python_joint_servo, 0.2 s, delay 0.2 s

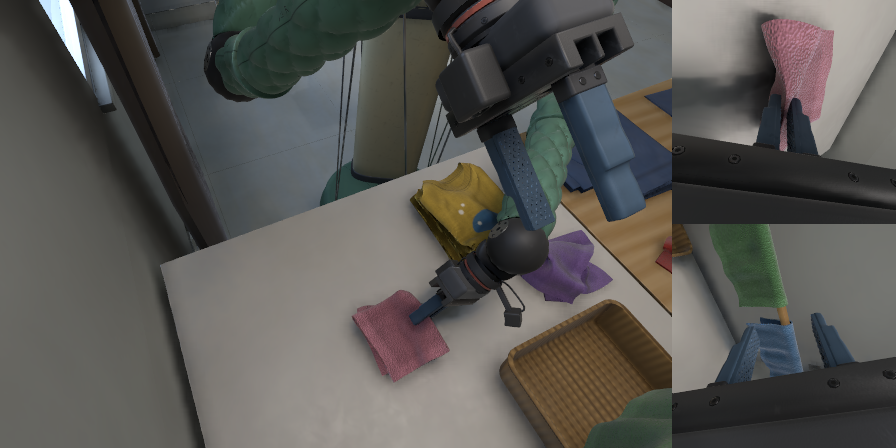R joints 41 13 -31 109 27 -75 -77, 874 25 517, 73 47 -50, 43 25 87, 56. L joints 14 11 -24 89 42 -63 50, 776 21 49, 34 -58 -74, 38 -63 68, 8. Torso joints 935. Base. Camera 1041 -117 716, -56 -4 -83, -10 99 2
right.servo_j([0.711, 0.221, -0.535, 1.902, 0.472, -1.304, -1.349])
right.gripper.move(0.056)
left.servo_j([0.252, 0.199, -0.424, 1.556, 0.738, -1.104, 0.867])
left.gripper.move(0.008)
torso.move(0.935)
base.move(0.000, 0.000, 0.000)

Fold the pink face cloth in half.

left.servo_j([0.191, 0.228, -0.384, 1.565, 0.850, -1.009, 0.758])
left.gripper.move(0.007)
